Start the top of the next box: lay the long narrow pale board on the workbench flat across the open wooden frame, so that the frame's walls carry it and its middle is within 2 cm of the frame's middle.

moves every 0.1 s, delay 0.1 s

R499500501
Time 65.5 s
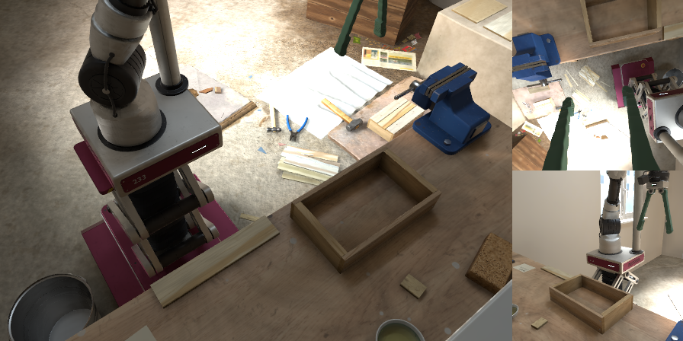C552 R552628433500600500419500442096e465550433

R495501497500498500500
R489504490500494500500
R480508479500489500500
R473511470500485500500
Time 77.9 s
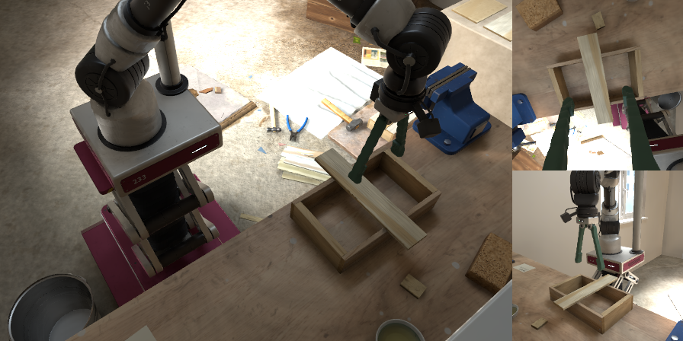C552 R555653372500600500418500442096e480561416

hold
hold
hold
hold
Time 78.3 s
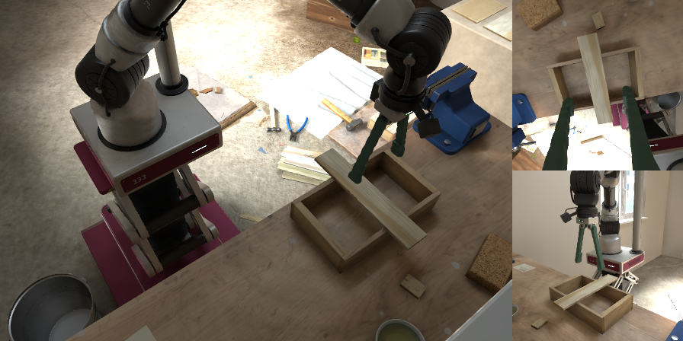C552 R555653372500600500418500442096e480561416

done
